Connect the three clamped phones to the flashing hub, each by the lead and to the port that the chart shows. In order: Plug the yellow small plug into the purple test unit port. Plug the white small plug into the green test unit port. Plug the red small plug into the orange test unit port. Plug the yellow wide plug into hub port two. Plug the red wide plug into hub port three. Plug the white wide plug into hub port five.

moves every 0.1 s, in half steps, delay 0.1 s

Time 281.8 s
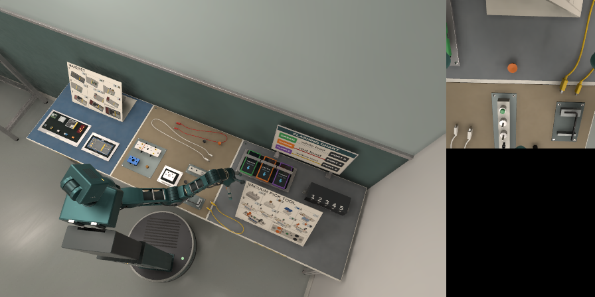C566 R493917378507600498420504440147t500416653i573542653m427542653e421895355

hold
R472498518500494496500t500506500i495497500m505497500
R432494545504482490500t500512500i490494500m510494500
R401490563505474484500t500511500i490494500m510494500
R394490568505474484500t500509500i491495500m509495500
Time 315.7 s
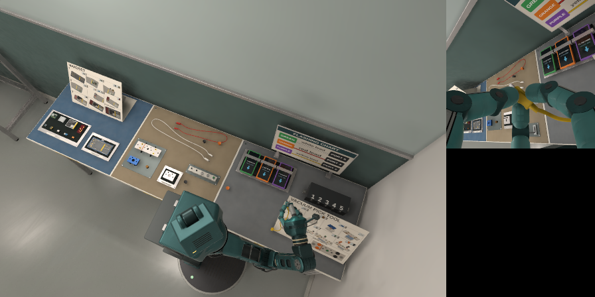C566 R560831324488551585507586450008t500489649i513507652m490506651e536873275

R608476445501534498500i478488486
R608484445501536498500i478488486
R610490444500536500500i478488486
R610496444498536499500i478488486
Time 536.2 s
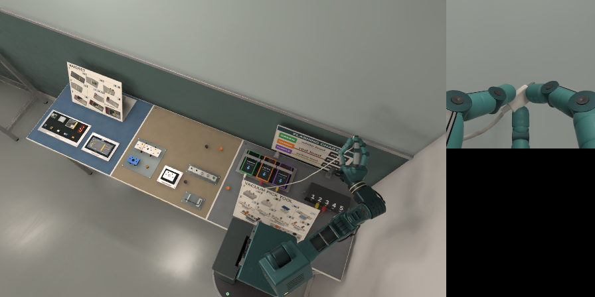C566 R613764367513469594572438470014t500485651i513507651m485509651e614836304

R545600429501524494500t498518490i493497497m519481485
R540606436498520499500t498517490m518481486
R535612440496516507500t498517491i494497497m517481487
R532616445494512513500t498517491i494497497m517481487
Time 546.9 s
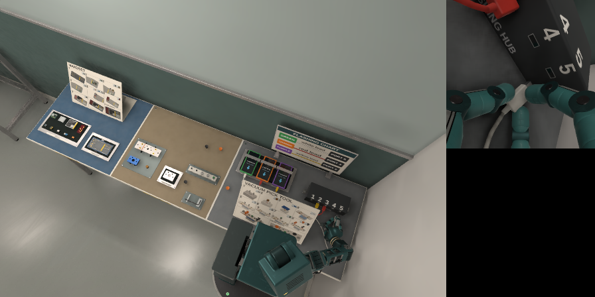C566 R648958334536549579589456486015t500484652i512507650m484509652e590884273

R501498503498500503500t499512494i491495494m513489492
R503484507485500509500t499513494m513488492
R504468509473500514500t499510495i498499499m511490493
R504468512471500512500t500507497i506503504m507493496
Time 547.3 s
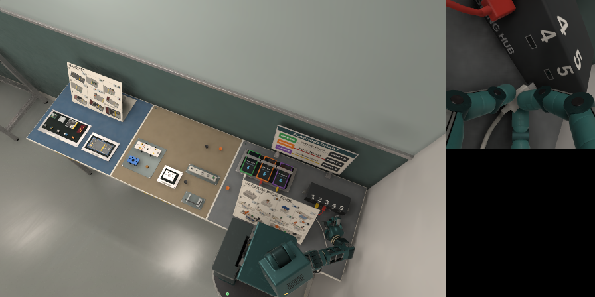C566 R648956335534556575591459489008t500485651i504502644m485509651e589885274

R503478511478500510500t500505498i508504505m506494497
R505486508487500506500m507494497
R502492504492500505500m507494497
R502496501m507493496
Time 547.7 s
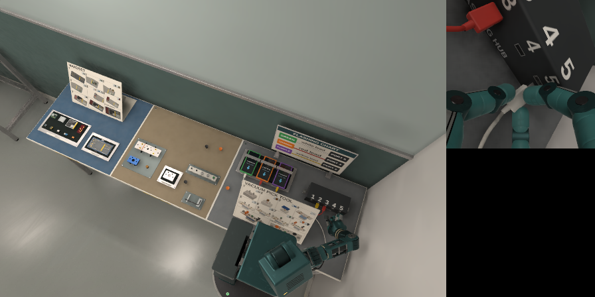C566 R649952337530569566593464495014t500485652i511506649m484509652e589884277

Rm507493496
Rm507493496
Rm507494496
Rm507494496
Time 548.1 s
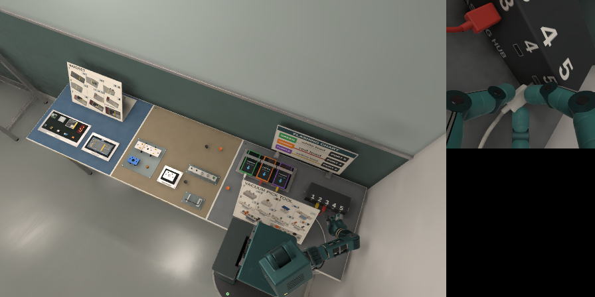C566 R649952337530569566593465495014t500485652i511507649m484509652e589884278

R502502504m507494496
R504506505498498499500m507494496
R503504507m507494497
R503500507m507494497
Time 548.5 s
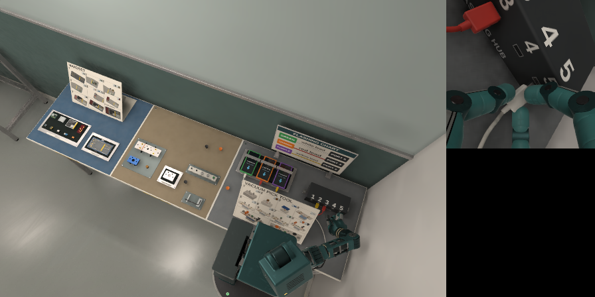C566 R649953337529570565593464496014t500485652i511507649m484509652e590883278

R503498507m507494496
R502498504m507493496
R501498503m507493496
R502498504m507494496
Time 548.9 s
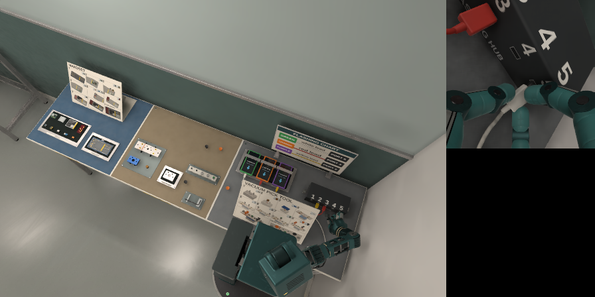C566 R650952338530570565593464496014t500485652i512507649m484509652e591882279

R501498506m507494496
R501498506t500507497i499499499m508493495
Rt499508497i497498499m509492495
Rt499509496i496498498m510491494
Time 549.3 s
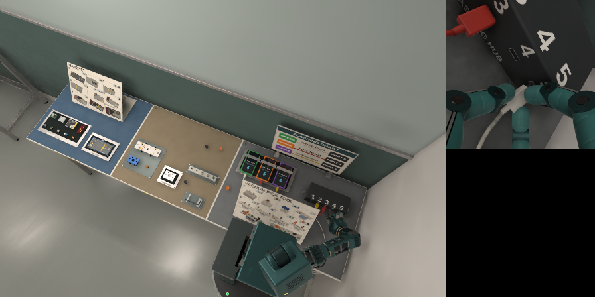C566 R650952339529570565593464496014t500485652i511506649m485509652e591882279

Rt499510495i495497497m511490493
Rt499511495i495497497m513489493
Rt499512494i495497497m514488491
Rt499512494m514488491
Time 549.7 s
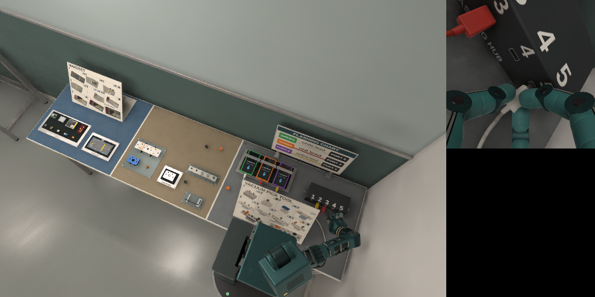C566 R650952339529570565593464496009t500485652i506503646m485509651e591882279

R501498506t499512494m514488491
Rm514488492
Rt499512494m514488491
R502498504t499512494m514488491
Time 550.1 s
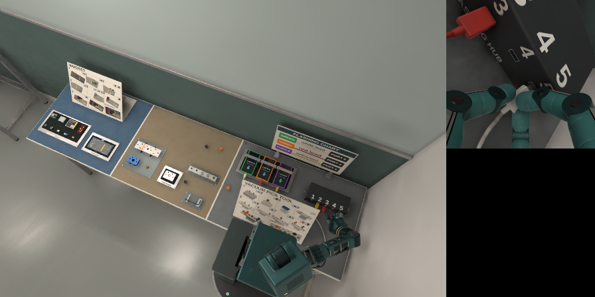C566 R650952339529570565593464496007t500485652i503502645m485509651e591882279

Rt499512494m514488491
Rt499512494m514488491
Rt499512494m513488492
Rt499512494m513488492
R503496507t499512494m514488491
R503494507t499512494m514488491
R503492507m514488492
